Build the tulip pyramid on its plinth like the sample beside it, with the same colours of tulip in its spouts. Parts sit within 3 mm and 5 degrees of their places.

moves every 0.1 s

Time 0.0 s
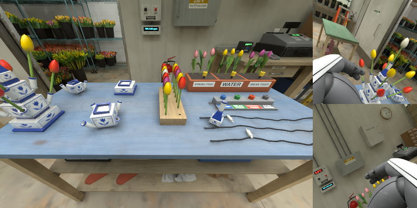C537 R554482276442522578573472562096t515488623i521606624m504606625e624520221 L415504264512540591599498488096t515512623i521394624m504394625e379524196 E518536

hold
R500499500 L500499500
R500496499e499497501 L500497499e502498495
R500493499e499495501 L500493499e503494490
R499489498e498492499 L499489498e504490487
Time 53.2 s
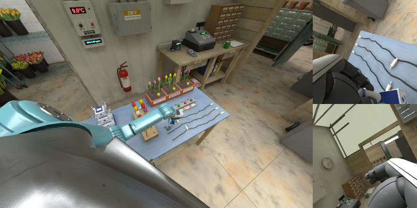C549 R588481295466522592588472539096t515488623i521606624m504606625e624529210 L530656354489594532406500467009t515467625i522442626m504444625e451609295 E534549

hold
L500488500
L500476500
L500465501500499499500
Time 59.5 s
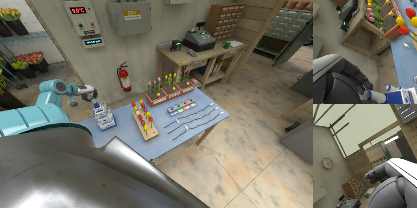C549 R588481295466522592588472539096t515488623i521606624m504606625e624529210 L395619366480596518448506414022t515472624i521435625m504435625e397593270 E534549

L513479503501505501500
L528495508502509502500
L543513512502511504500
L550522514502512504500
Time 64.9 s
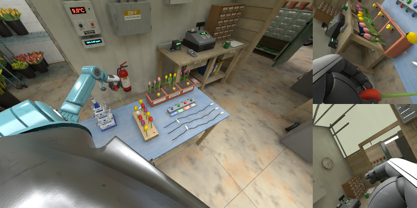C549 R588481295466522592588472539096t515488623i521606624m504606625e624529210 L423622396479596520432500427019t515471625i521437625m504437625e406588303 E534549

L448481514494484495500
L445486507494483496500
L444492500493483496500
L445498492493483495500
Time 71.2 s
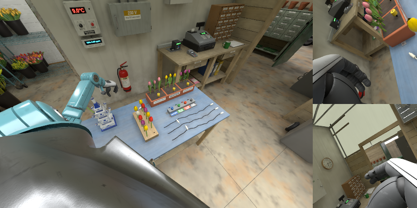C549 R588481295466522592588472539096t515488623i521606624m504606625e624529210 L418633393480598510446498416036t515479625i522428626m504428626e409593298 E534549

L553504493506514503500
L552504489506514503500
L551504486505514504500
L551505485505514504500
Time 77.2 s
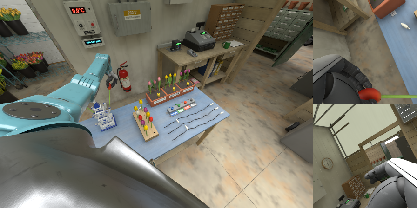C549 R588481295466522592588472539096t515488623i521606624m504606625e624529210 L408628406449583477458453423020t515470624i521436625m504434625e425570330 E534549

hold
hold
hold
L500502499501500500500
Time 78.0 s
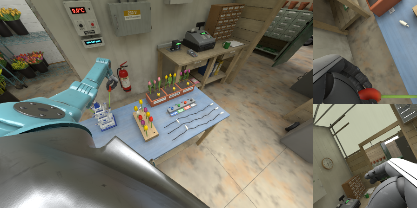C549 R588481295466522592588472539096t515488623i521606624m504606625e624529210 L407631404448583480458454422020t515470624i521436625m504434625e422575326 E534549

L499507496
hold
hold
hold
hold
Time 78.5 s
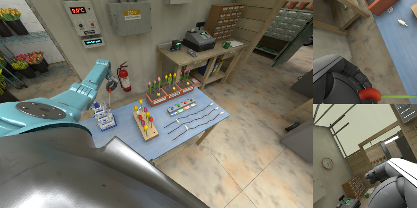C549 R588481295466522592588472539096t515488623i521606624m504606625e624529210 L407633403448583480458454422020t515470624i521436625m504434625e422576325 E534549

L499505497
L498510494
L498513493
L498512494
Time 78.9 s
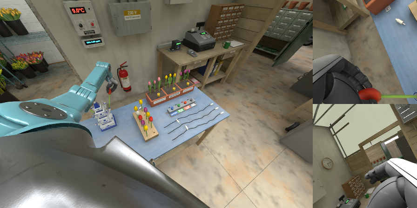C549 R588481295466522592588472539096t515488623i521606624m504606625e624529210 L407635402448583480458454422020t515470624i521436625m504434625e421578323 E534549

L498512494
L499510494
L499506496
L499502499t500498500
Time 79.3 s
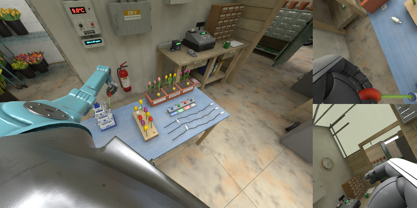C549 R588481295466522592588472539096t515488623i521606624m504606625e624529210 L406640399448583480458454422020t515470624i521436625m504434625e420580321 E534549

Lt500499500i500501500
Lt500501500i500499500m500499500
Lt500501500i500498500m500498500
Lt500502500i500498500m500497500
Lt500503500i500497500m500497500
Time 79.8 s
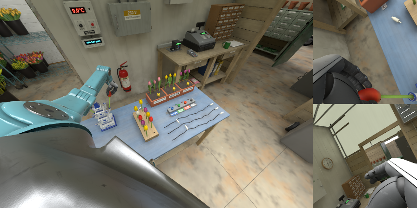C549 R588481295466522592588472539096t515488623i521606624m504606625e624529210 L406640399448583480458454422023t514471624i521434625m504433625e420580321 E534549

hold
Li500497500
hold
Lt501501500i500499500
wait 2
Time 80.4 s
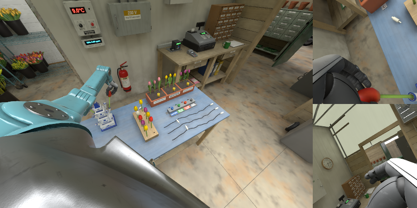C549 R588481295466522592588472539096t515488623i521606624m504606625e624529210 L406640399448583480458454422029t515474624i521431625m504431625e420580321 E534549

L502490505t500505500i500496500m500496500
L504480510t500503500i500498500m500498500
L507474508501502499500t500503500i500498500m500498500
L513474502502504497500
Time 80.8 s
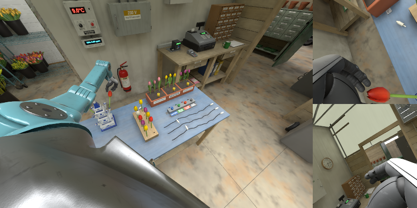C549 R588481295466522592588472539096t515488623i521606624m504606625e623529210 L408632402449584482456456422034t515478624i521428626m504428625e420577323 E534549

L528485494504506496500t500501500
L543498487504508494500
L551505483504510493500e501525480
L551505483505510493500
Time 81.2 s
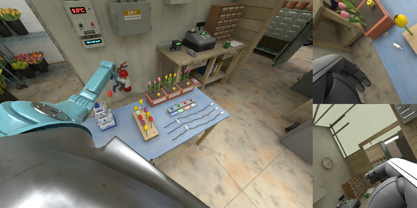C549 R588481295466522592588472539096t515488623i521606624m504606625e624529210 L427631397454589494443465426035t515478624i521428626m504428625e418585317 E534549

L549505480505509493500
L547505477505509493500
L545505472505510492500
L542505467505510492500
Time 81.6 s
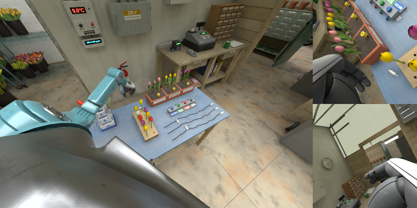C549 R588481295466522592588472539096t515488623i521606624m504606625e624529210 L447633387464593507429478433035t515478624i521428626m504428625e418594307 E534549

L537505461504510493500
L532506457504510493500e495518464
L528506454505510493500
L525505453505509493500
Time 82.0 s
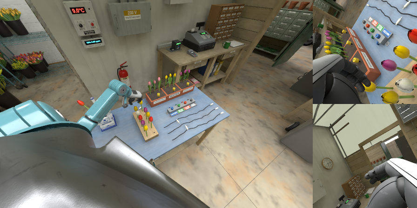C549 R588481295466522592588472539096t515488623i521606624m504606625e624529210 L460635372474595517420488441035t515478624i521428626m504428625e416601292 E534549

L523505454504509493500
L521505457503508494500
L516506468503506495500
L510506481502504497500
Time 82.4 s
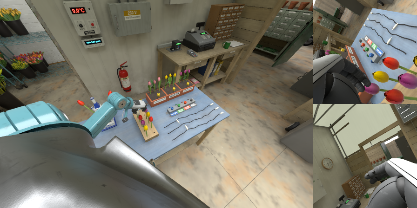C549 R588481295466522592588472539096t515488623i521606624m504606625e624529210 L470637354485595526413500451035t515478624i521428626m504428625e413604277 E534549

L504505491
L501502497500501499500
L500501500
hold
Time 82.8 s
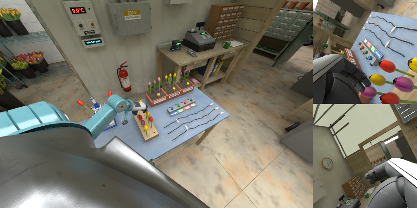C549 R588481295466522592588472539096t515488623i521606624m504606625e624529210 L470638352487595527412501452035t515478624i521428626m504428625e412604274 E534549

L500502501
L500510500500500501500
L499519500t500497500i500503500m500503500e505503495
L499523500t501497500m500501500e505504493
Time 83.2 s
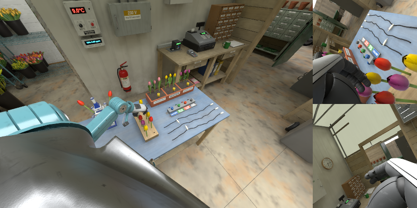C549 R588481295466522592588472539096t515488623i521606624m504606625e624529210 L470644352486595526412500452033t515477624i521429626m504429625e413605273 E534549

L500523500t501497500m500501500e504503495
L500521500t500499500m500501500e504502496
L500518500t500498500i500502500m500502500e504502497
L500510500t499500500i499500500
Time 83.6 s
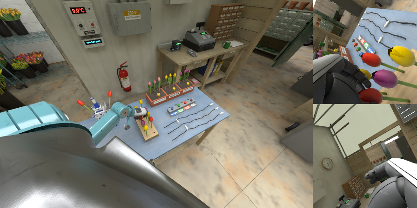C549 R588481295466522592588472539096t515488623i521606624m504606625e624529210 L470652352486595526412500452029t515475624i521432626m504431625e415606271 E534549

L500503500t500500501i499500500m500501500
Lt500501500i500499500
Lt500498500i500503500m500503500
Lt500494500i501506500m500505500
Lm500505500
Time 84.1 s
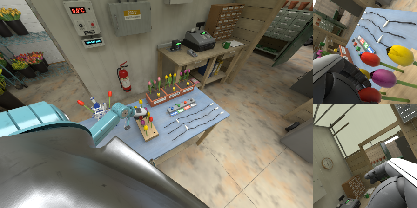C549 R588481295466522592588472539096t515488623i521606624m504606625e624529210 L470652352486595527412500452027t515475624i521433626m504433625e415606271 E534549

Lt500495500i500506500m500505500
Lt500498499i500502499m500501499
Lt501495499i499503499
L500499500
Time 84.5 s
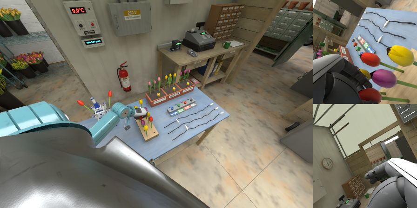C549 R588481295466522592588472539096t515488623i521606624m504606625e624529210 L470652352486595527412500452022t515473625i521436626m504436625e415606271 E534549

L500492500t501495499
L499484500i500503499
L499479500
L500478500
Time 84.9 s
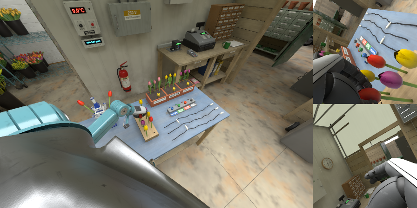C549 R588481295466522592588472539096t515488623i521606624m504606625e624529210 L470646352486595527412500452021t515471625i521436625m504435625e414605272 E534549

L501480500
L500484500
L500491500
L500497500
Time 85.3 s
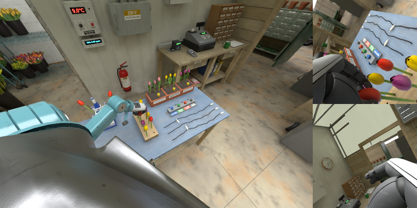C549 R588481295466522592588472539096t515488623i521606624m504606625e624529210 L470640352486595527412500452020t515471625i521436625m504436625e413604274 E534549

hold
hold
hold
L490496497501497499500
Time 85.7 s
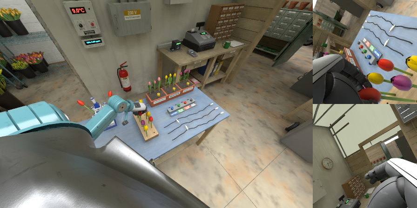C549 R588481295466522592588472539096t515488623i521606624m504606625e624529210 L470640352486595527412500452020t515471625i521436625m504436625e413604274 E534549

L479492493502492497500
L468492489503487495500e492497464
L461493487504484494500e494495455
L457494486504483494500e495492453
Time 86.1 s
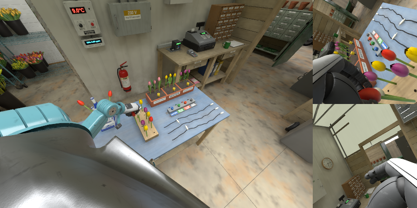C549 R588481295466522592588472539096t515488623i521606624m504606625e624529210 L460637349487595528420507441020t515471625i521436625m504436625e409603260 E534549

L456494486504483494500
L457494486504482494500
L457493486504482494500e498485460
L456494486504482494500e487476465
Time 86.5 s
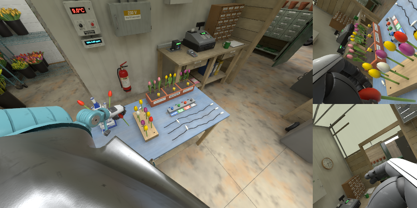C549 R588481295466522592588472539096t515488623i521606624m504606625e624529210 L439633342489594531441519421020t515471625i521436625m504436625e408597241 E534549

L457494486505483494500t499497499e487474467
L457494486505483494500e498479468
L457493486504483494500
L457494486504482494500
